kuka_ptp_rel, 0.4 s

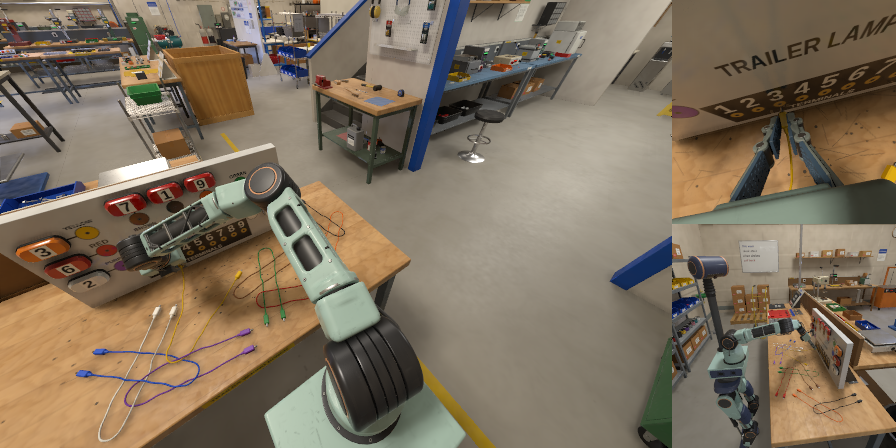R joints 9 74 66 89 -111 62 89, 675 272 76, 58 -1 -81, 1 -100 1, 13. Torso joints 433. Base. Head -35 44. Camera -13 88 712, 59 -41 -70, -57 -82 0

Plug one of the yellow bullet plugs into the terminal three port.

PTP_REL {A1 -0.54, A2 0.14, A3 -0.34, A4 -1.84, A5 0.31, A6 -0.43, A7 -1.26}
GRIP(0.0)
